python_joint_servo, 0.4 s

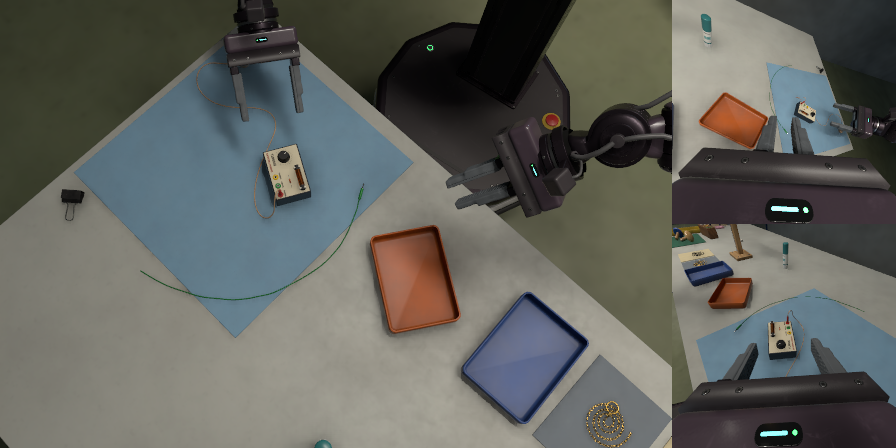R joints 38 71 -73 104 -6 5 -125, 534 -201 101, 61 61 -50, 74 -67 7, 76. L joints 19 42 -13 117 -65 -22 -84, 532 123 231, 55 -58 -61, -39 -82 42, 20. Torso joints 738. Camera 882 152 1060, -25 -16 -95, -57 82 1
right.servo_j([0.663, 1.240, -1.282, 1.814, -0.101, 0.094, -2.177])
right.gripper.move(0.076)
left.servo_j([0.325, 0.738, -0.222, 2.038, -1.132, -0.392, -1.459])
left.gripper.move(0.020)
torso.move(0.738)

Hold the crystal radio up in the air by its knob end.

right.servo_j([0.737, 1.089, -1.300, 1.658, -0.289, 0.102, -2.172])
left.servo_j([0.496, 0.720, -0.390, 1.952, -1.251, -0.474, -1.254])
